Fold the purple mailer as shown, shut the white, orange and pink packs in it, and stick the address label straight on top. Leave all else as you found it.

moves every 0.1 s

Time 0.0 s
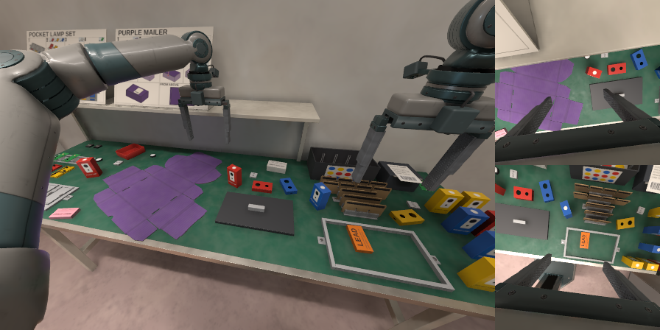C534 R577557318500600500598500480128e642504266 L466565386500600500598500480128e400512334

R500499499 L500499499
B499502500
B497507498
B495514496
B492522495
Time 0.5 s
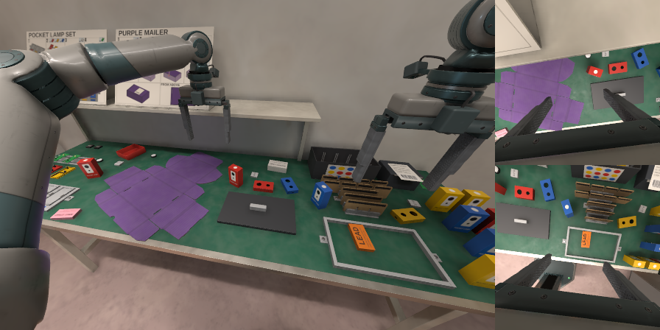C534 R577557318500600500598500480128e642505266 L466564385500600500598500480128e400512334

B489529493
B487535491
B485541490
B483547489
B481553487
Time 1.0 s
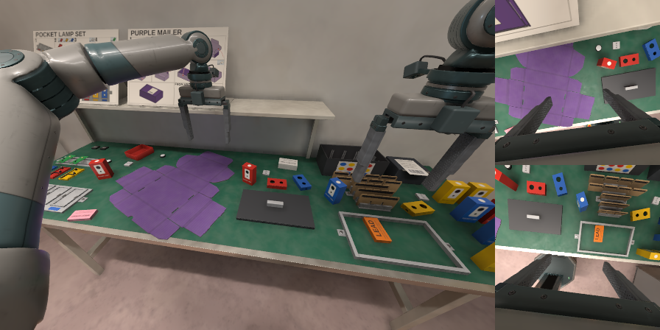C534 R577557318500600500598500480128e644504267 L466564385500600500598500480128e402512334

B479557486
B478561485
B477564484
B476567483
B475569483
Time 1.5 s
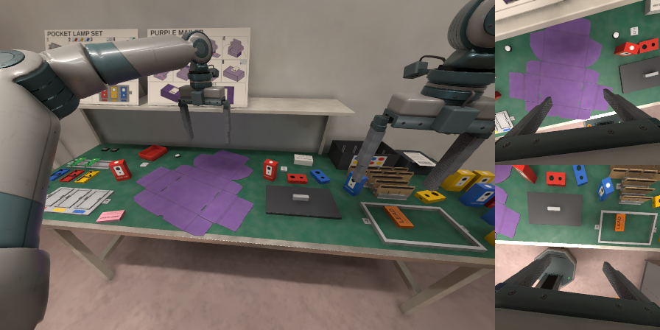C534 R577557318500600500598500480128e645505267 L466564386500600500598500480128e403512334

B475570483
B474570483
B474570483
B475569483
B476566484
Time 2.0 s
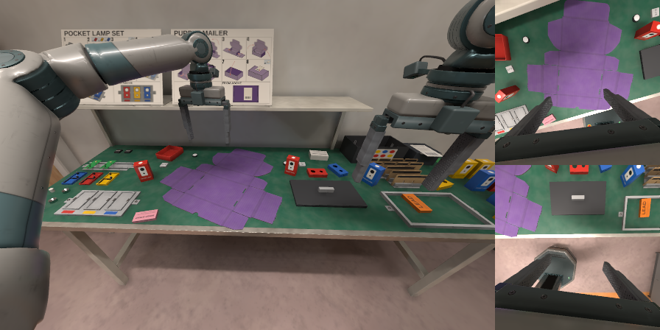C534 R577557318500600500598500480128e646505267 L466564386500600500598500480128e403512334

B477563485
B479560485
B480556486
B481551487
B483545489
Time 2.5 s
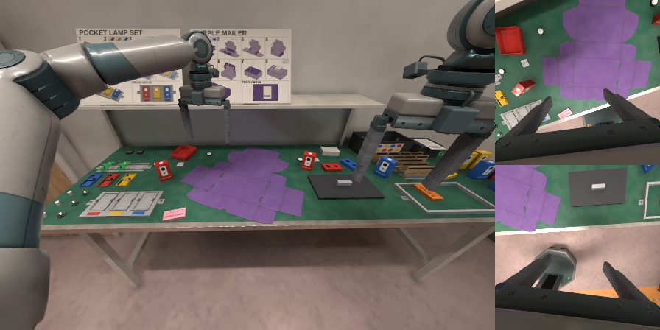C534 R577557318500600500598500480128e645505267 L466565386500600500598500480128e403512334

B486540490
L501499499 B488533492
B490527494
R501500499 B493519496
B496512497
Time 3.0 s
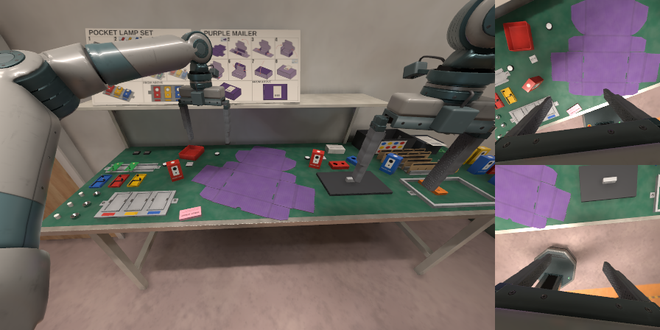C534 R577557319500600500598500480128e643505266 L466565386500600500598500480128e401512334

hold
hold
hold
hold
hold
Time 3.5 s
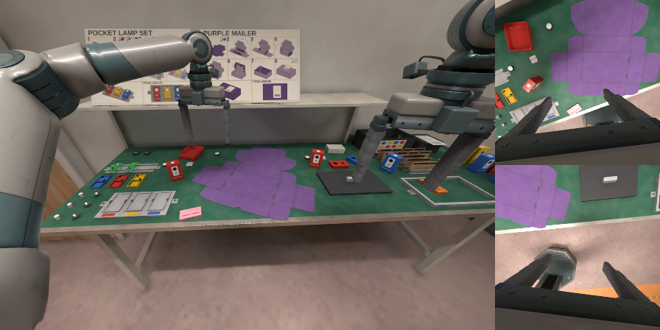C534 R577557318500600500598500480128e642505266 L466565386500600500598500480128e400512334

hold
hold
hold
R487509517501503499500 L504508493501508501496
R474519534502505499492 L508517487502516501485
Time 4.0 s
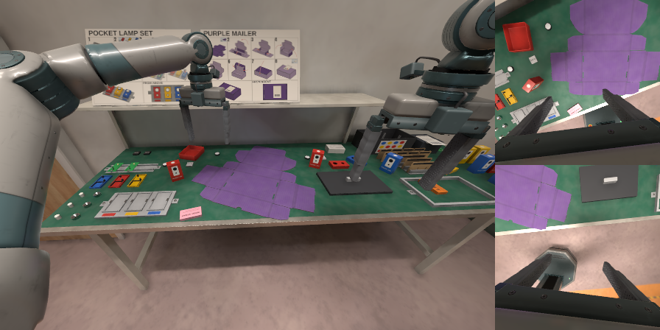C534 R575559321500600500598500479124e641504267 L466566385499600500597501476113e399512334

R462527548501506498500 L510523484502523502500
R458530552501505498495 L509523485502525502490
R458530551501505498500e456502553 L509520486501525502500
R458530550501504498495e454504551 L509519485501525501489
R458529550501503498500e452507549 L510519485500525501500
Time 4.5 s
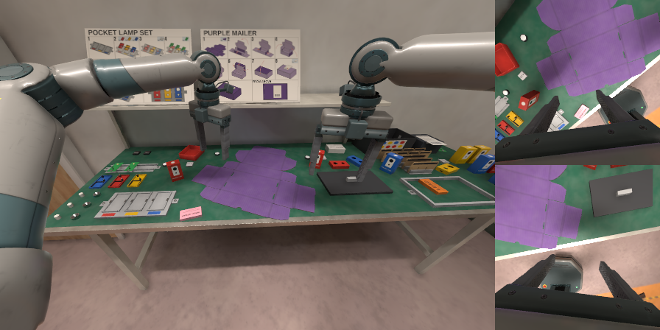C534 R558571343504600500596496471110e625504288 L471575378497600503582504443092e398517335

R458530551501503498495e450512548 L510519485500525501489
R459531551e449516546 L510520485500525501500
R460531551502502499495 L510520485500525500489
R462531550502502499500 L511519485500525500500e500510504
R464531548503502499496 L510519485500525500489e502510505
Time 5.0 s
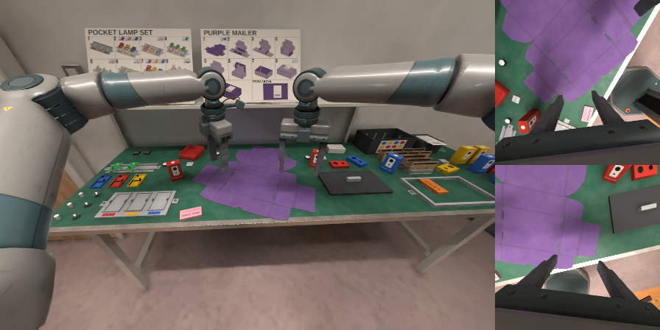C534 R542585365506600500595494468096e604510307 L475584372498600505556505417059e398521337

R465532547503502499500 L510519486500525500500e503510505
R466533547504501499500 L510519487500524500490
R467536546505501500500 L510520487500524500500
R468539545507501501500 L510520487500523500495
R470544541509501502500 L509520488500523500500
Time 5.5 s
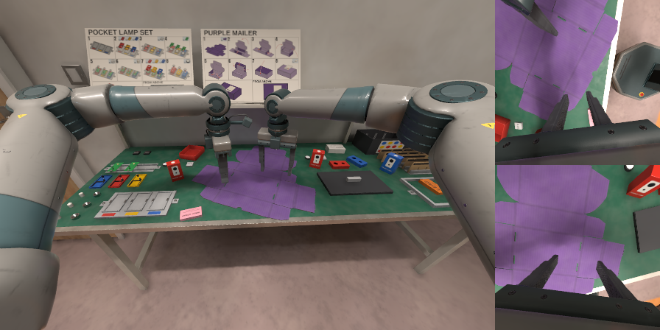C534 R527600385507600505594495466096e584522320 L479593367499600505523505403044e399526338

R474548535510500502500e472532515 L509521487500523500500
R484549521508500502500 L508521489501524500500
R495545507 L508522489501524500500
R501536498 L507523490501524500500
R503526496 L507524491501523500500e501514504
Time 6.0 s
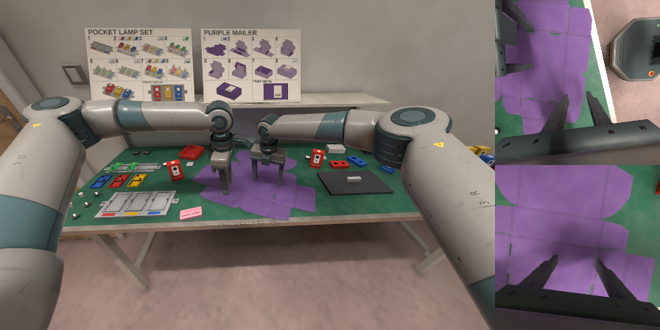C534 R522619391505599513594500465096e578533324 L482603363501600506487506401044e399532340

R502517498 L506525492502523500500
R501511498 L504527493502522500500
R501514498 L502534496501516500500
R501516498 L501539499
R501517498 L501531501500501500500
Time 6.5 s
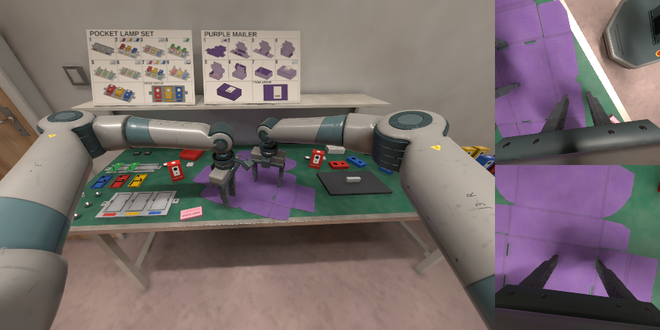C534 R523620392505599514594500465096e579535325 L483617362502600507464508407044e399540343

L501518502
hold
hold
hold
L501499500
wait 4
L501499500
hold
hold
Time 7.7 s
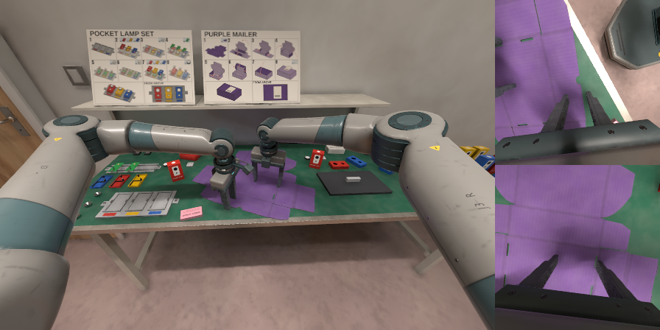C534 R523620392505599513594500465096e579535326 L484620362502600508465508407044e399542343

L502503502
L503505504499499499500
L503505506
L503503507
L504502510
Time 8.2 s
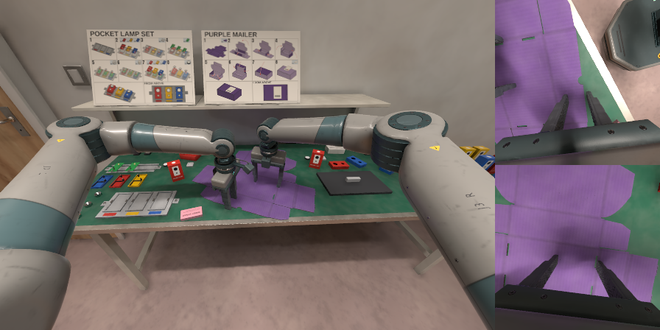C534 R523620393505599514594500465096e579536326 L484621364503600506466507406045e400543344

L505501513
hold
L503501506
L503498505
L503495505
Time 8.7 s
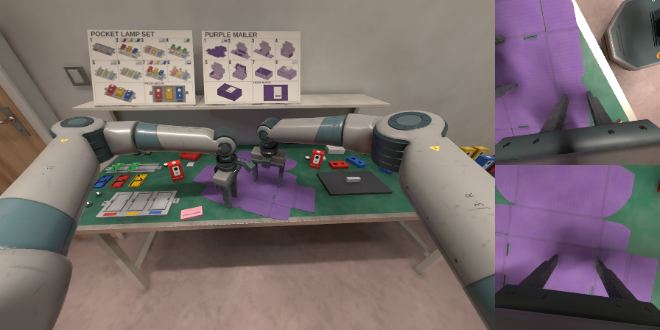C534 R523620393505599514594500465096e579536326 L485621366503600505466505406046e401544345

L503491506e500492499
L504487507
L505485508
L505485509
L506485510
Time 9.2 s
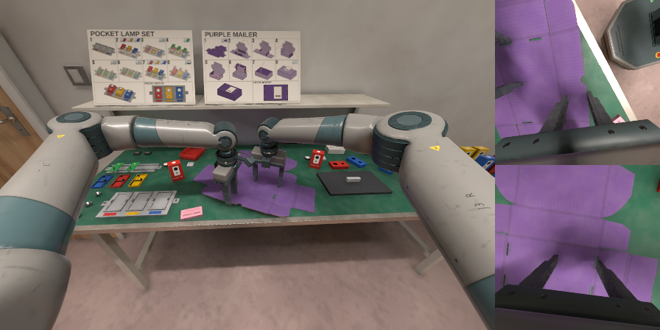C534 R523620393505599514593500464096e579536326 L485616367502600505465505406047e402541344

L507485511
L507484512
L508484514503500499507
L508486516
L506489514504499498500
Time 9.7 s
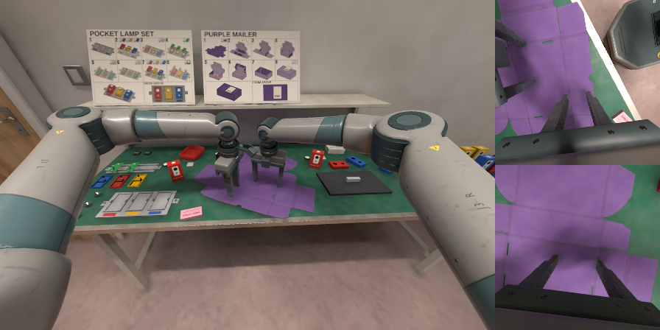C534 R523620393505599514593500464096e578535326 L487610371503600507466507406044e403538344

L490499493509500497500
L477508476515500495500
L473521474518500494500
L480528486515500494500e464518484
L494522503509500496500
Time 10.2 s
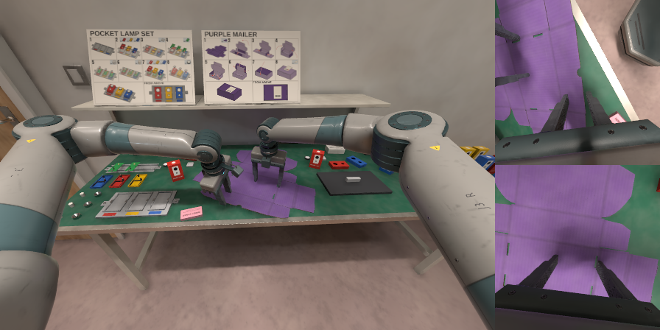C534 R523620393505599514593500464096e579535326 L479616365510596527467528410044e390541339

L505508513
L509489517
L508476517501500500500
L504470522
R500517497 L502472529
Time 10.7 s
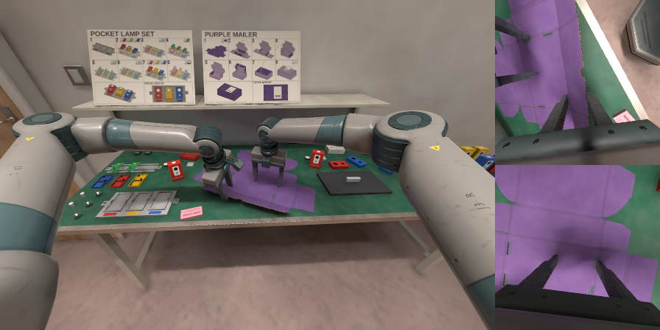C534 R523620393505599514593500464096e579535326 L481611371511595528467530410046e391539339

L501477535
L503482537
L506489536500500500500e516495507
L511495535498500501500e521496510
L513503534
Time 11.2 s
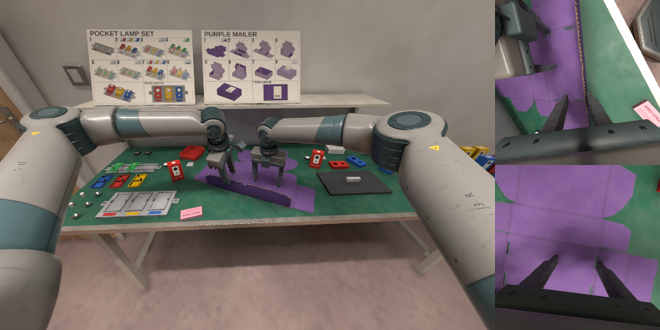C534 R523620393505599514593500464096e579535326 L483605386510596526467528410045e395537340

L513510533498500501500
L511518530499500501500
L510524526499500501500
L508527520499500501500
L505529514499499501500
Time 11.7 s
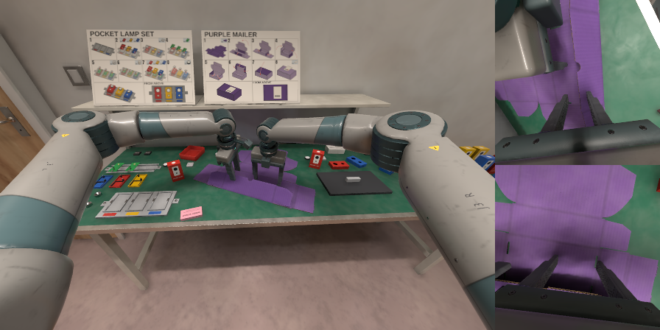C534 R523620393505599514593500464096e579536326 L487611396509597523466525409045e404540345

L503527508499499501500
L502528506
hold
L501524504
L501523503501500500500
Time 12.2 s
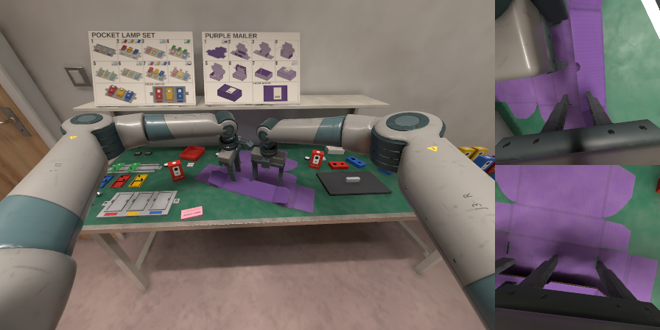C534 R523621394506599515593500464096e578536327 L488613398509597522467523409044e406542347

hold
hold
hold
hold
hold
